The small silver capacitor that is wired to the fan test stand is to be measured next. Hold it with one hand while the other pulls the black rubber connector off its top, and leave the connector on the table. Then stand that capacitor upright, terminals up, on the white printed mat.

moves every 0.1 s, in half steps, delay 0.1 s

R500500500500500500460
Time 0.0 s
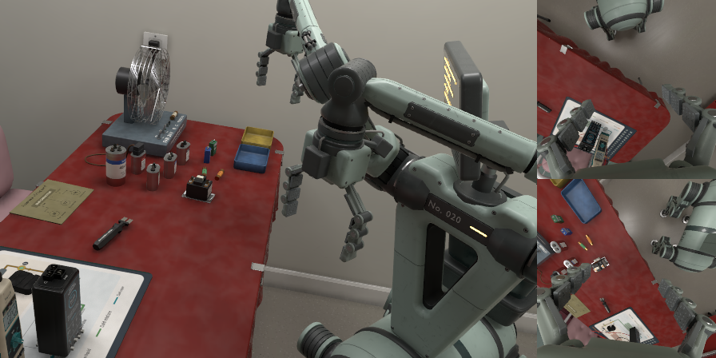C529 R518601543500600500563500423116e533560462 L532606406500600500563500423116e609560371

R494504502503496501460
R485510505507488502460
R470518511513474502500
R454528514520460503460
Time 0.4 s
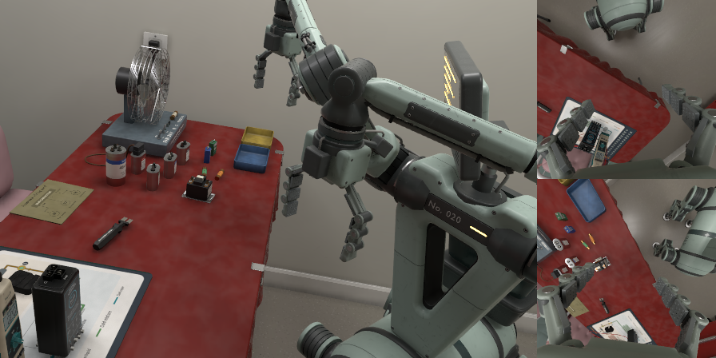C529 R516602544499600504569503427102e533561461 L532606406500600500563500423116e608560371

R439538520528448507460
R426544525532438507471e510516469
R420548527535434509500e514512474
R418548525535432509500e513508478
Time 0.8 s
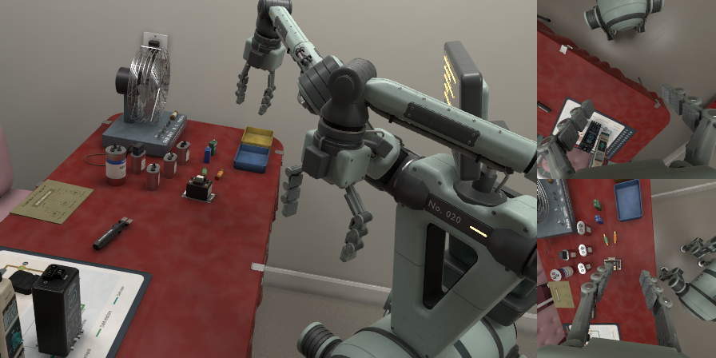C529 R502611549490597522591518464053e533564456 L532606406500600500563500423116e609560371

R420548525535430509500
R420548525536430511500
R418548525536432511500
R417546524538432510500
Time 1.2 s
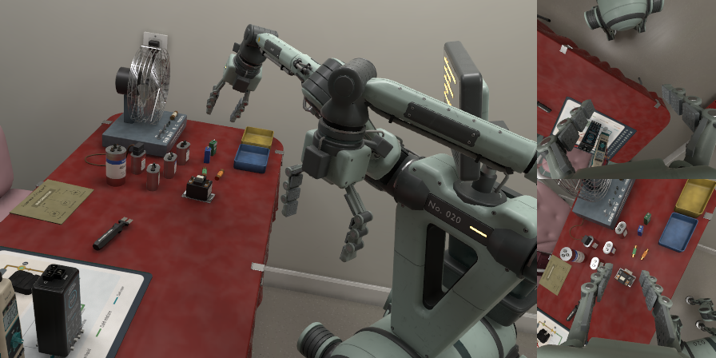C529 R484622555468588536594526520053e535564454 L532606406500600500563500423116e609560371

R423544523535434509500
R431542521532438507500e508442576
R433540520531442508500e509436597
R434540517529444509500e481474581
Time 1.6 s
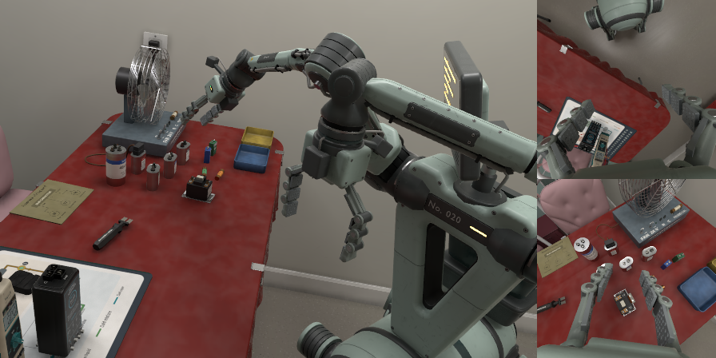C529 R467632560446576536572519567053e536556464 L532606406500600500563500423116e609560371

R436540517526446508500e441524549
R434544517526450508500e425546540
R433550520524456506500
R441552519517468505500
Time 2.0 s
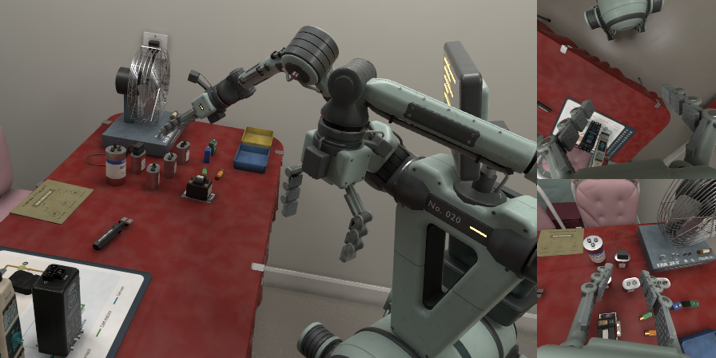C529 R453642564431567526540505592053e526558478 L532606406500600500563500423116e609560371

R450550514510482505500
R465538508503492503500
R479526506501496502500e481518518
R491514503e491506512
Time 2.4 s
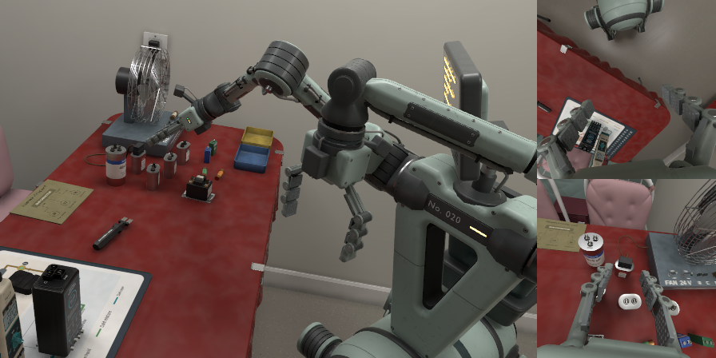C529 R443651567427565521528500596053e515568485 L532606406500600500563500423116e609560371

hold
hold
R490506502
R479514506500502500500
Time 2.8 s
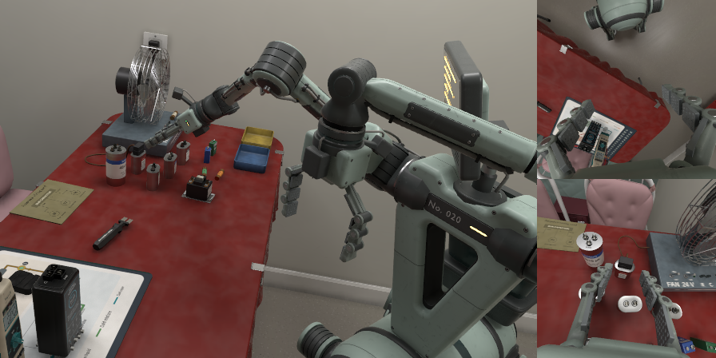C529 R442653567426564521527500596053e513568486 L532606406500600500563500423116e608560371

R469522507
R462526507
R463528509
R467526508
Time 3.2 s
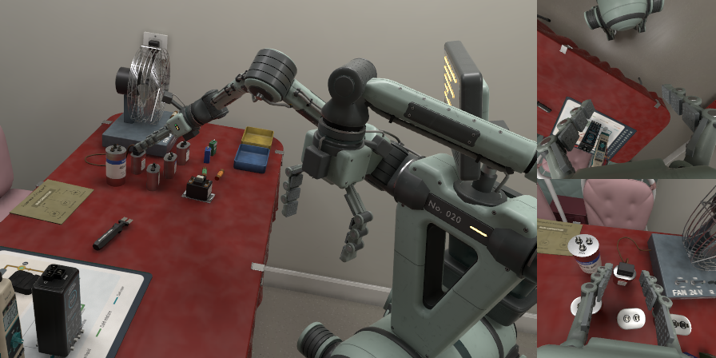C529 R435658569427564522528500596053e510573488 L532606406500600500563500423116e609560371

R477520506
R487512505
R494506500e500500506
R497500499
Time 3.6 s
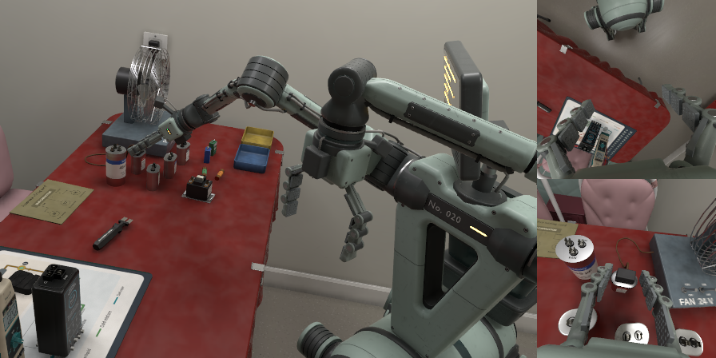C529 R430662570427564522528500596053e507578491 L532606406500600500563500423116e609560371

hold
R501500502500502500468
hold
hold
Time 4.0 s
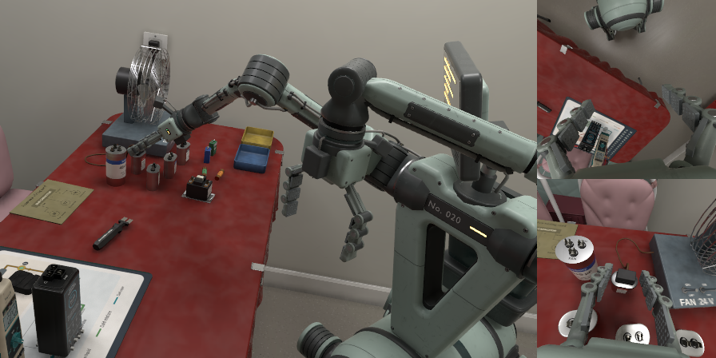C529 R430662570427564522529500596053e507577491 L532606406500600500563500423116e608560371

hold
hold
hold
hold
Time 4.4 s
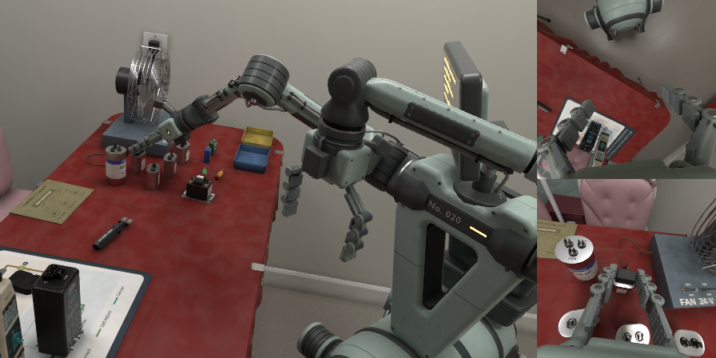C529 R430662570427564522529500596035e507577491 L532606406500600500563500423116e608560371

hold
hold
hold
R500490500 L495508515508494499460
R500476500 L489520534516486496460
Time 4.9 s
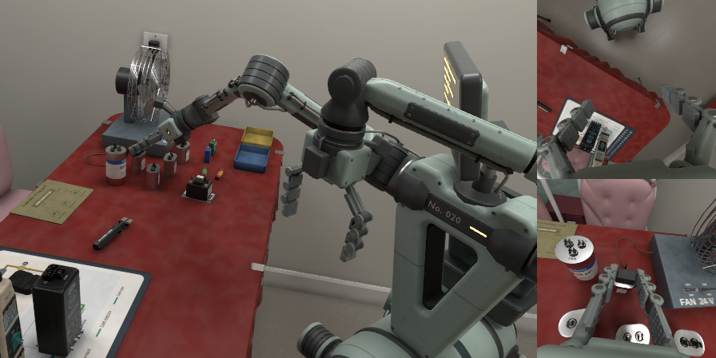C529 R430662570427564522529500596034e507577491 L532606406500600500563500423116e608560371

R497454499 L481536558530478494460
R499438498 L474546580540470492500
R505432496498502494500e529456498 L468556593548464491460e468542482
R509436490494504489500 L466560600552460492465e472548476
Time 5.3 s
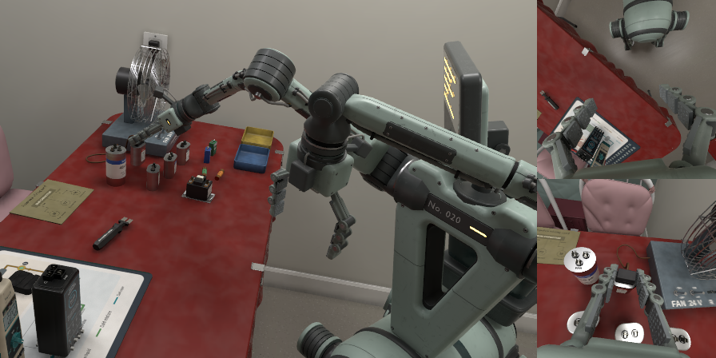C529 R430653570427564522529500596034e510572490 L528613418503598520575511435105e603566370

R520448480488510479500 L465560602554458491500e475558471
R534462471481516466500 L465558602554458491500e476564470
R543472465477520455500 L464558600554458491500e479568471
R550478461475524447500 L464558600554458491500
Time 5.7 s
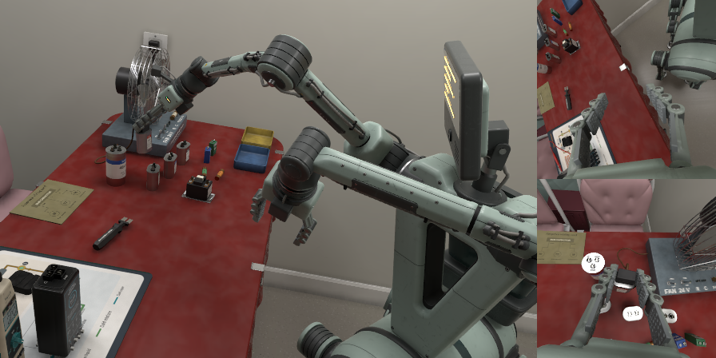C529 R435641565440577520536503593034e516565486 L520626440498583556592524469070e596578365

R553484458474526446500 L461558599552458492500
R553488458474526446500 L461556599552458492500
R553504459472524446500 L464556600554458491500
R552524460472524446500 L464558600554458491500
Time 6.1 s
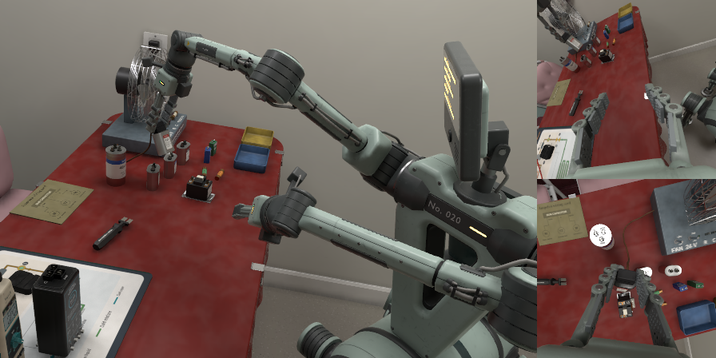C529 R446637557478597511554503584034e512572483 L512639462482556581598520508070e590595361

R549546459472524446500 L463558598552458492500
R546560458472524446500 L463558596552458492500
R545564458471524449500 L463558596552458492500
R543560461472524451500 L464554596549460493500
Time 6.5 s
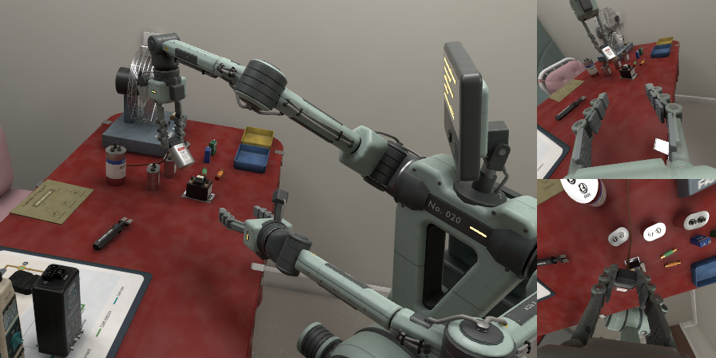C529 R457645548518598492569493572034e505581492 L504651484458524587590502543070e582622365

R539550467476520458500e479540554 L462544588538468495500
R531540474480516467500e489520553 L458532579528476496500
R518526481486510479500e495510540 L458516566516486498500
R511514490491506488500e499506526 L460506555
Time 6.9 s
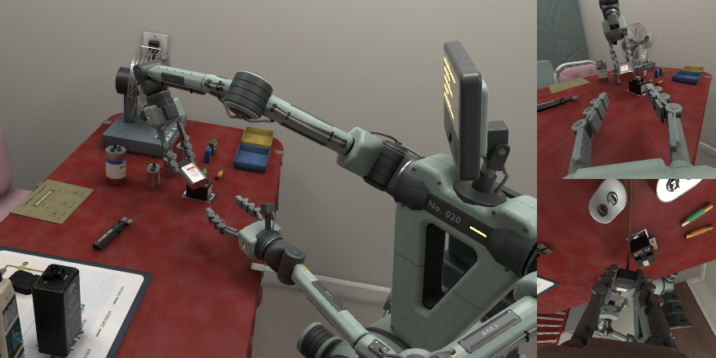C529 R465656540545585471575482563034e500589503 L495661503439502579578482561070e579655384

R504504494e500502513 L469500537
Re499500504 L481498524
R501500497499500498500 L491500512500500500500
hold
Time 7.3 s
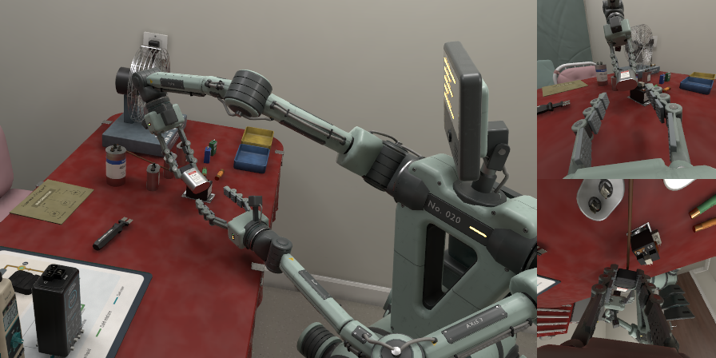C529 R466658539548581467576480562034e500590506 L489662513437500578576480562070e576659395

R500500500 L501500502
hold
hold
R502502499e501494504 L495504504
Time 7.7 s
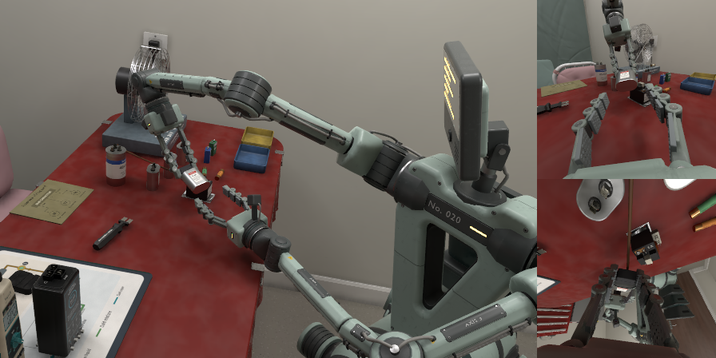C529 R466658539549581467576480562034e500590506 L488662513437500578576480562070e576659396

R502506499e504492505 L491510512
R502510499e503494508 L483514519
R501514497e502498506 L479516525
R501510497e501498504 L480510526
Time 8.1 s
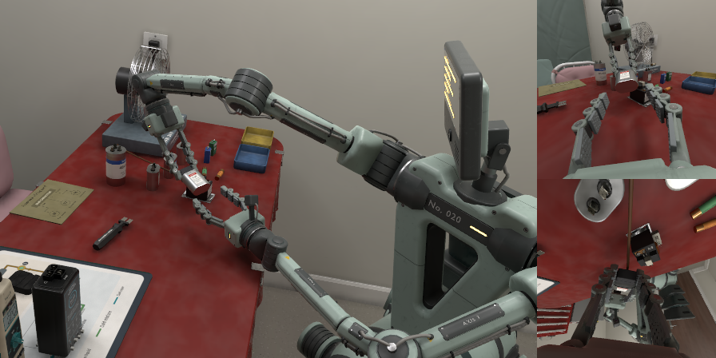C529 R466659539549581467576480562034e501589507 L486664516437500578576480562070e576661400

R502506499 L483504523
L488502513
L494502506
L497500503
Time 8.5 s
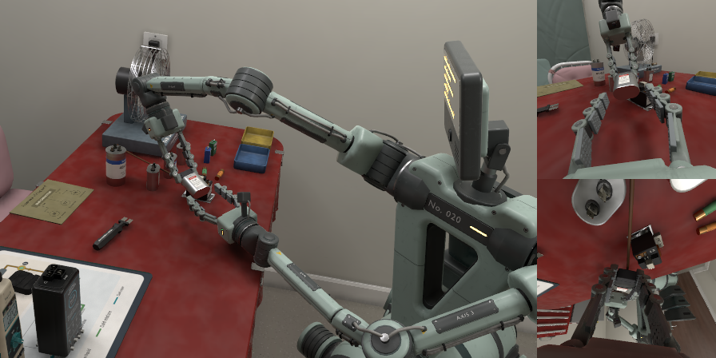C529 R466661539549581467576480562034e501589508 L482665520437500578576480562070e576663408

hold
hold
L500500500500500500469
hold
hold
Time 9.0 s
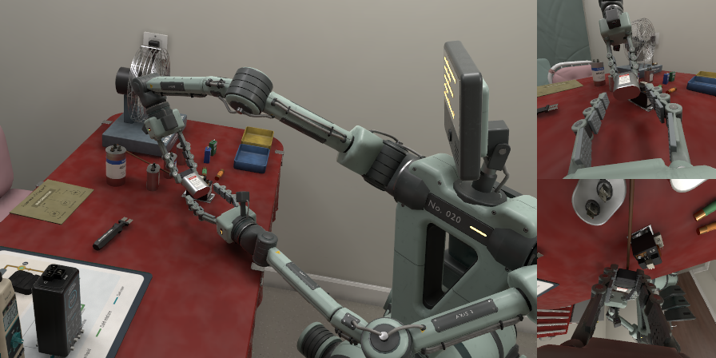C529 R466661539549581467576480562034e501589508 L482665521437500578576480562070e576663408

hold
hold
hold
hold
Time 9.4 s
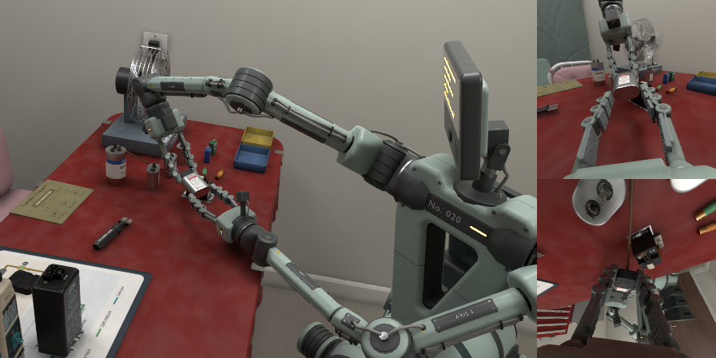C529 R466661539549581467576480562034e501589508 L482665521437500578576480562051e576663408

hold
R499500503
R494498506
R486496516
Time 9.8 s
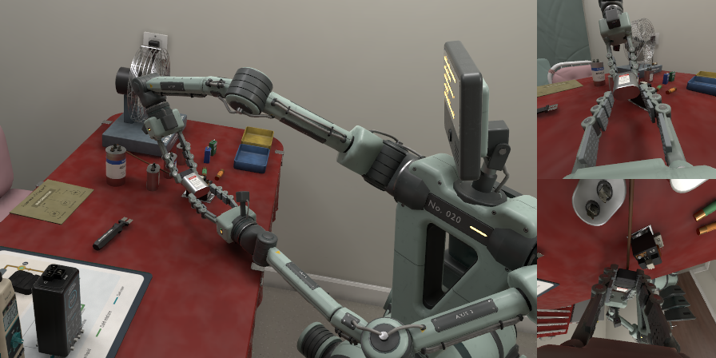C529 R466661539549581467576480562034e501589508 L482665521437500578576480562051e575663408

R480496522
R478496523
R483496519
hold
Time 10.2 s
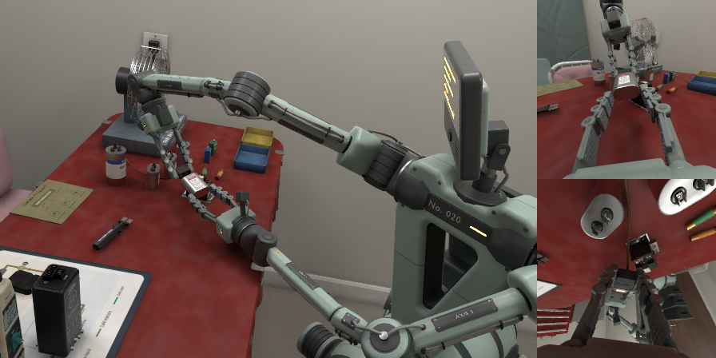C529 R462660543549581467576479562034e500593513 L482666521437500578576480562051e575663408

R499498503
R500498500
hold
R500500500501500502500 L501498497
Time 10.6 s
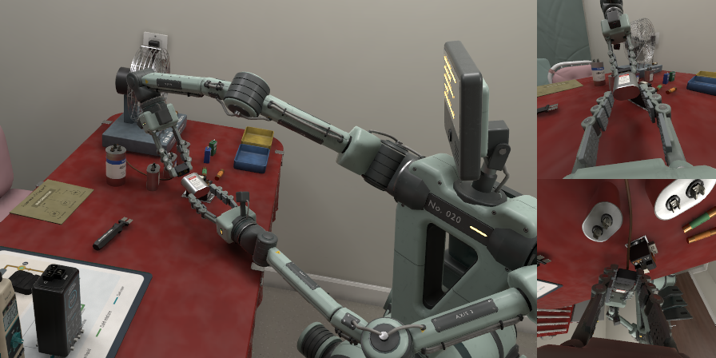C529 R462660544549581467576480562034e500594515 L482665521437500578576480562051e575663408

R497498499506500506500 L507498489
R494496496516500514500 L511498479502500499500
R488492491528498524500 L510492462504500499500
R483488489538498533500 L501484444506500498500
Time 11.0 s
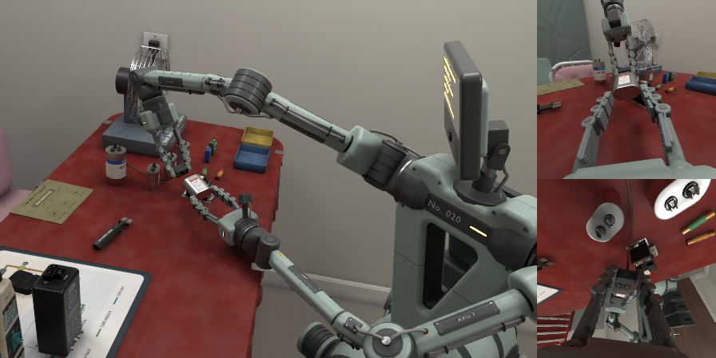C529 R461660543542587473577481560034e500591511 L483665518437500578576479562051e576663405

R479484489544498539500 L484474431509502497500
R477484489547500542500e545452371 L465468427511504496500
R479488489549500542500 L456466426513502495500
R479494489549498542500 L454464425513502495500
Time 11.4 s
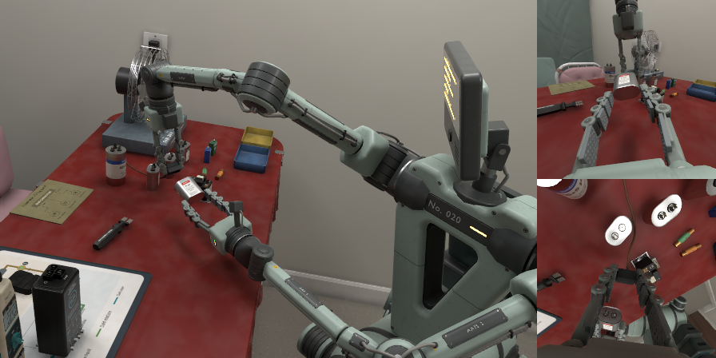C529 R456657541514599505582486555034e507578485 L478659503438496579576473559051e578662396

R479506489547498542500 L451464424513502495500e496484484
R478516487547500542500 L451464424513500495500e493480488
R478520487547500541500 L452464426513500495500e493482492
R481524488546498539500 L453464428513502495500e490480497
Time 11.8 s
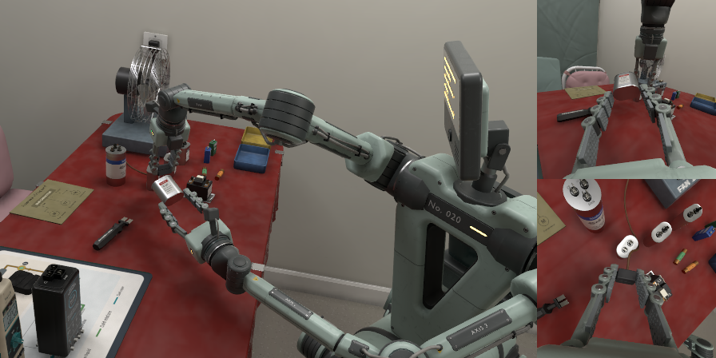C529 R452658538483590540585493552034e518581458 L468651486439491579576464554051e577659393

R483534489538500533500 L456466431512502493500e487478500
R488542491528500524500 L460466436512500493500
R494550496516500514500 L468476452509500497500
R499556498 L479486471506500500500
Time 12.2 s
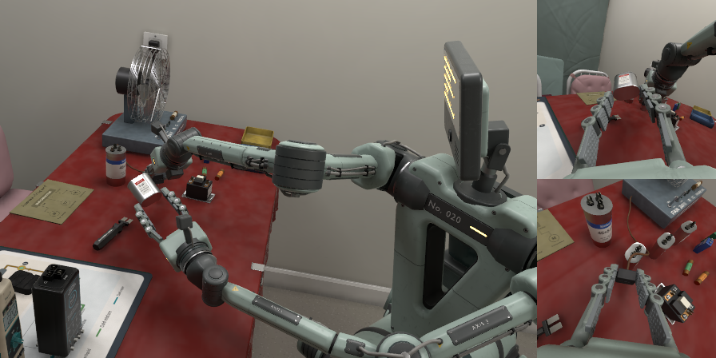C529 R449666537465571561586499551034e525596440 L458644471440487579575456549051e575654392

R499550498501500502500 L491492486
R500538500
R500524500
R500514500500498500517
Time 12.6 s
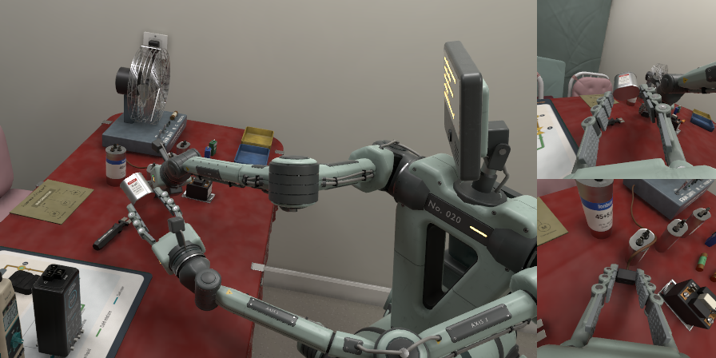C529 R448675536464569562586500551034e524603439 L457643469440485579575455548051e574653393

hold
R500504500497500499500
R500502500
hold
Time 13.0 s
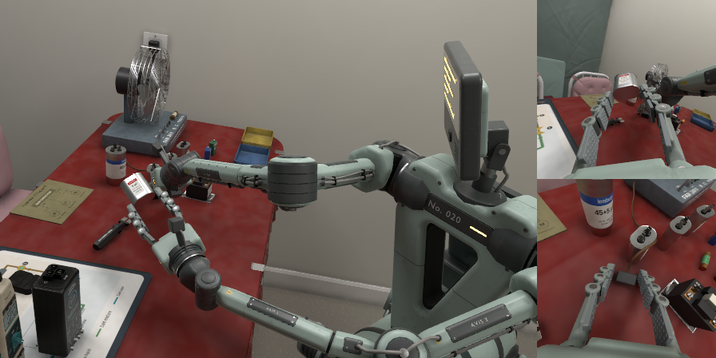C529 R448677537463570562586500551051e524603440 L457643469440485579575455548051e574653393

hold
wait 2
R501488497
R504474494
R505456485494496500500
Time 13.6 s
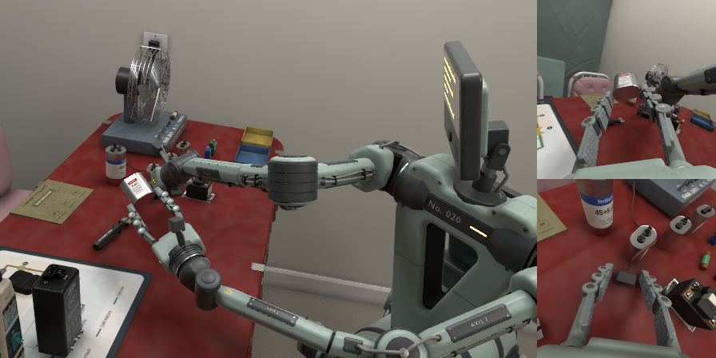C529 R448676536463570561586500551051e524602440 L457643469440485579575455548051e574653393

R504440475485488499500
R504436464471476498500e522372543
R504438452456464497500e523344581
R501440444446456496500e526338618
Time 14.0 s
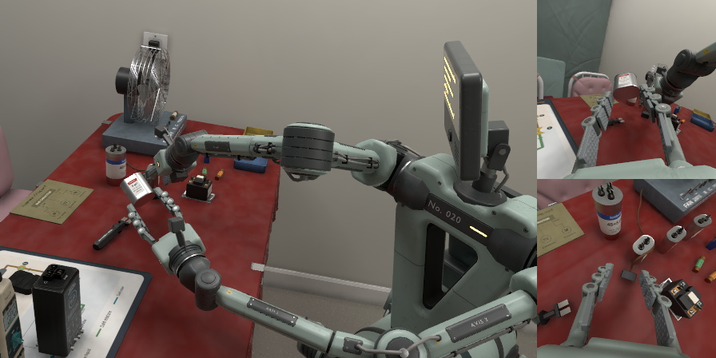C529 R449664531459577549581506559051e528584444 L457643469440485579575455548051e574653393

R499440439439452496500e523360641
R500440436438450495500e516394645
R500440436438450495500
R501440438437450495500
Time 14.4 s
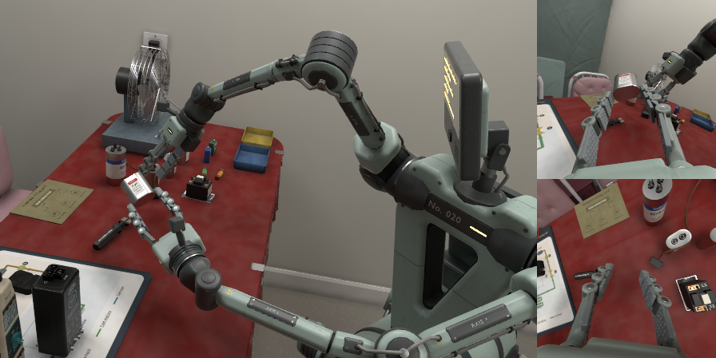C529 R450651518452588497557534575051e534554471 L457643469440485579575455548051e574653393

R502440440437450495500
R504438441438452495500
R504442441441454496500e464522594
R502458442450460497500e459534562
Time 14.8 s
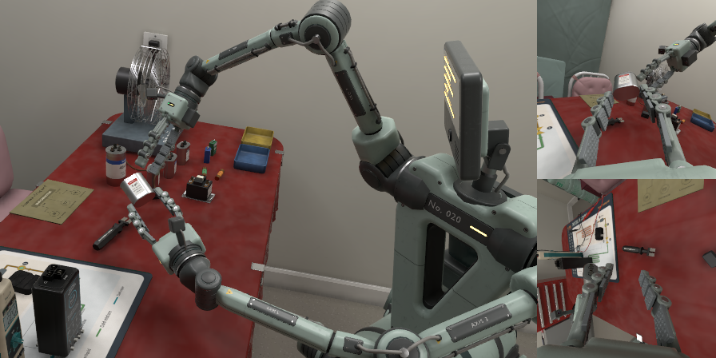C529 R450637504467575442531566568051e532548500 L457643469440485579575455548051e574653393

R497478446463470496500
R497494456478484497500
R499504473489494500500
R499506485
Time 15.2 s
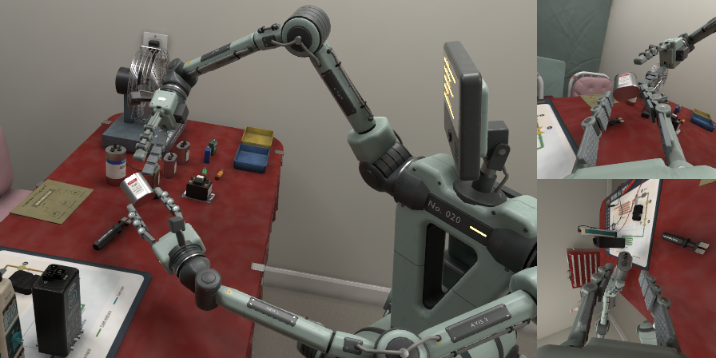C529 R450631493484555418519583552051e525554509 L457643469440485579575455548051e574653393

hold
hold
hold
R499504492
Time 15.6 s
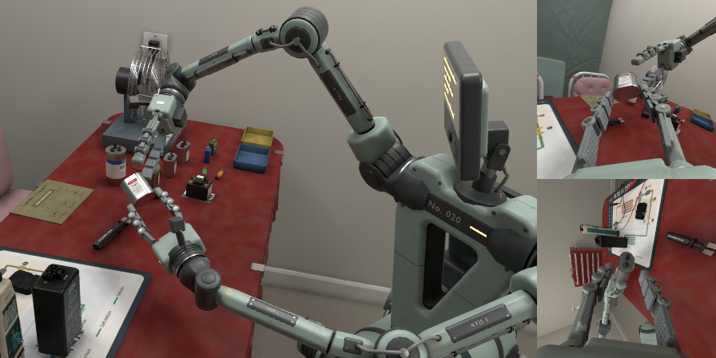C529 R450632491484554417519584551051e524555509 L457643469440485579575455548051e574653393

R498510482
R498516471
R498522465
R497522463
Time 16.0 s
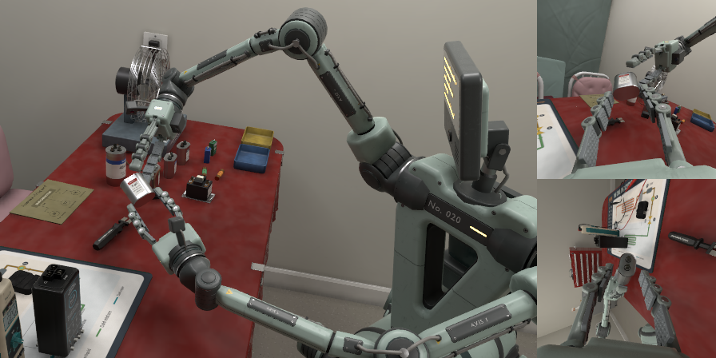C529 R449634486484554417519584551051e524555508 L457643469440485579575455548051e574653393

R495518468
R496514478
R498510488
R500504494
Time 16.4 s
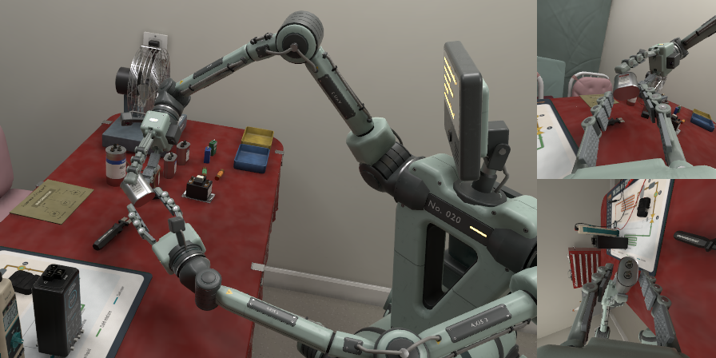C529 R448638480484554417519584551051e522556504 L457643469440485579575455548051e574653393

hold
hold
R500498500501500502468
hold
R500500500
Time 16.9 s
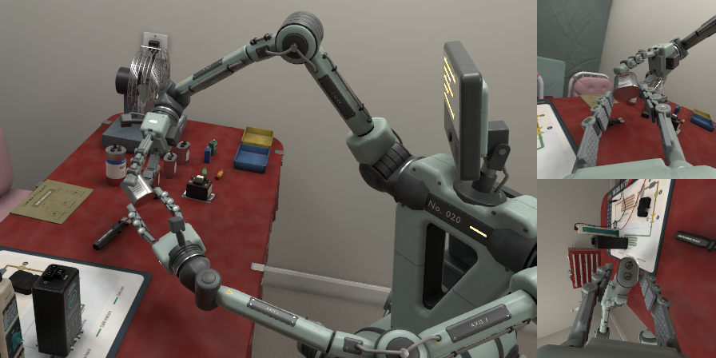C529 R448639479484554417518584551051e522556504 L457643469440485579575455548051e574653393

hold
hold
hold
hold
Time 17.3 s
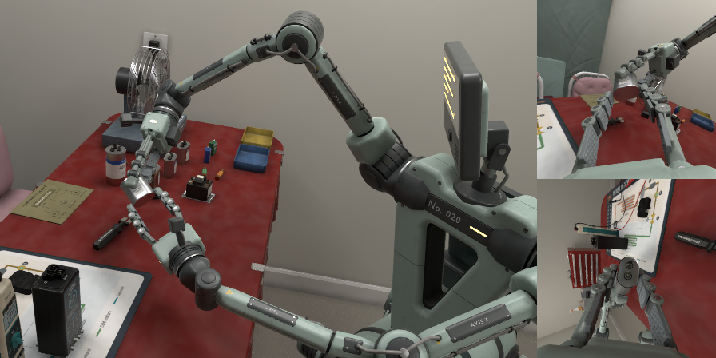C529 R448639479484554417518584551032e522556504 L457643469440485579575455548051e574653393

hold
hold
hold
L500500500500500500522
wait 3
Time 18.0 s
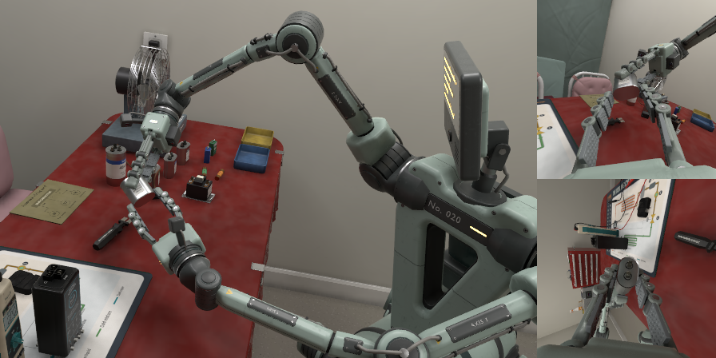C529 R448639479484554417518584551031e522556504 L457643469440485579575455548051e574653393

hold
hold
hold
hold
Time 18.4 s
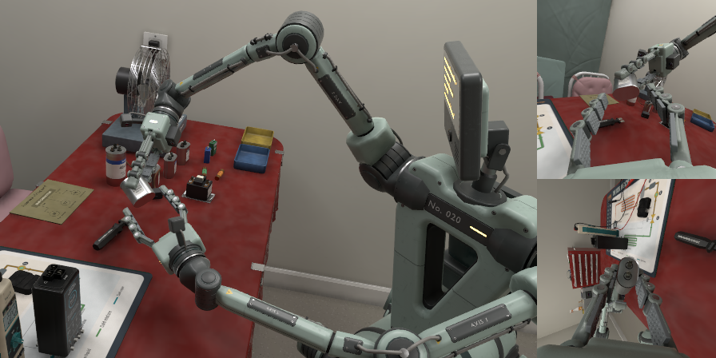C529 R448639479484554417518584551031e522556504 L457643469440485579575455548073e574653393

L504502494
L510502486
L523504470
L539504454
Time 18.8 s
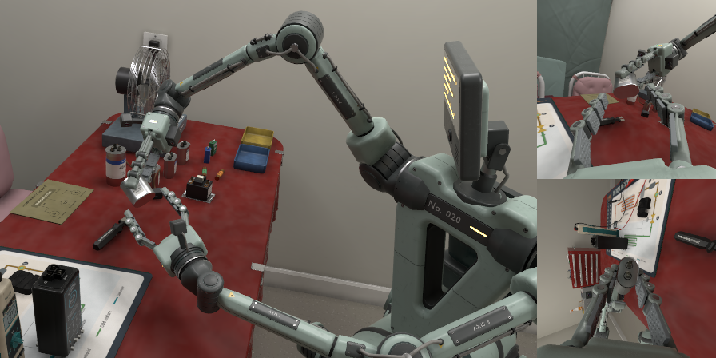C529 R448639479484554417518584551031e522556504 L458643467440485579575455549073e575654392

R498502494501498504500 L555500442
R493508486507494512500 L570492434
R488516472515488524500 L582486432
R481522460522482539500e502500446 L589480429
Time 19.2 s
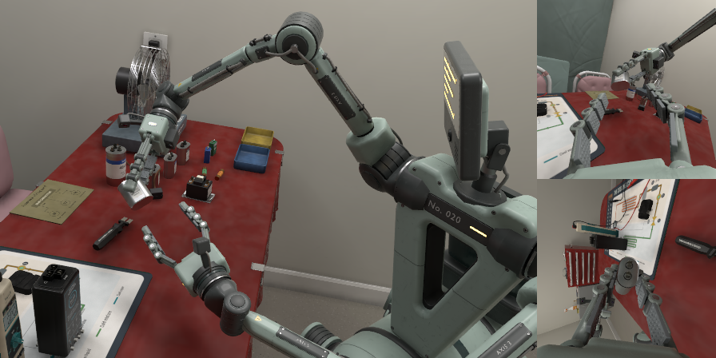C529 R447640477483556419510583555031e522556503 L471642453439485578574455549073e585657375

R475528449528478549500e504504424 L592474431
R473532444532476554500e508510410 L592472431
R471532444533476556500e510520392 L588474432
R471532444531476557500e511536377 L585476435
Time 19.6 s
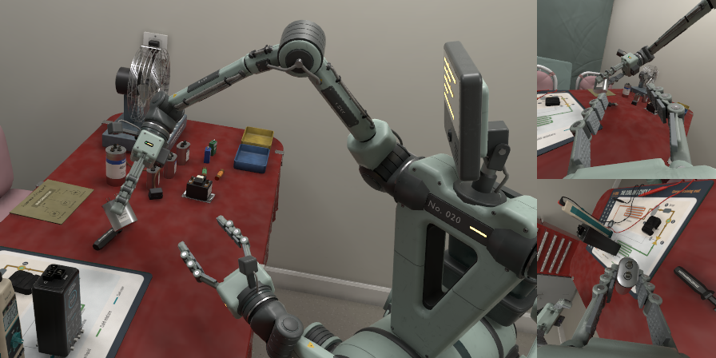C529 R441647466474565429471565570031e523558488 L491637438439486578574455549073e603656356

R471532443531474557500e515544382 L570480447
R473534442533474556500e518550391 L549486465
R472534446530476553500e519550406 L527492482
R473536450526480548500e517560413 L510496492
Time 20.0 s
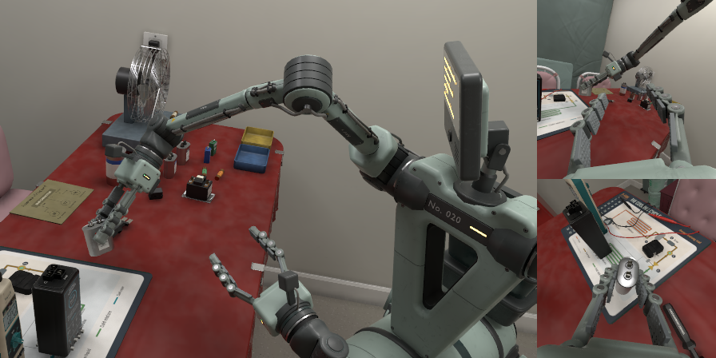C529 R435654453459567439437527572031e525567462 L505634428440485578574455549073e618654345

R480544463520484537500e510558435 L501498497500502500500
R489552476513490525500e500546464
R495550491507496512500
R497544499
